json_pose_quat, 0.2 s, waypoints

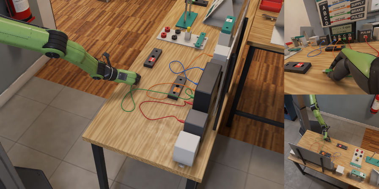R -92 -803 20, 24 -67 -71, -89 -45 12, 0, tips 14 36 124, 16 58 126, 7 44 66, -10 41 58. Base. Camera -1024 -149 1042, 57 -42 -71, -59 -80 0
{"arm": {"position": [-0.092, -0.803, 0.020], "rotation": [0.247, 0.799, -0.464, 0.294], "gripper": 0.000, "thumb": [0.014, 0.036, 0.124], "index": [0.016, 0.058, 0.126], "middle": [0.007, 0.044, 0.066], "ring": [-0.010, 0.041, 0.058]}, "base": [0.000, 0.000, 0.000]}

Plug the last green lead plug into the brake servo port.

{"arm": {"position": [-0.092, -0.803, 0.040], "rotation": [0.247, 0.798, -0.465, 0.292], "thumb": [0.019, 0.061, 0.114], "index": [0.020, 0.035, 0.115], "middle": [0.007, 0.043, 0.064], "ring": [-0.010, 0.041, 0.057]}}
